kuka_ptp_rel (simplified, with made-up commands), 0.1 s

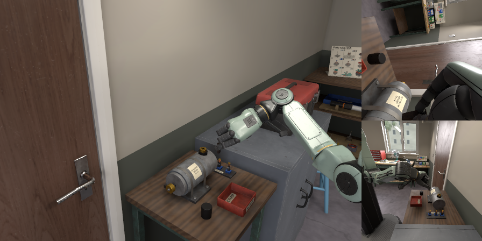R joints 13 14 98 60 -95 -121, 624 79 189, 63 33 -70, -35 93 12, 0, tips 18 45 148, 23 70 150, 8 54 75, -14 52 67. Torso joints 773. Camera -16 660 673, 77 -49 -41, -54 -84 1

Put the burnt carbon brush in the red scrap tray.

PTP_REL {A1 0.78, A2 -2.77, A3 1.26, A4 0.11, A5 0.10, A6 -1.70}
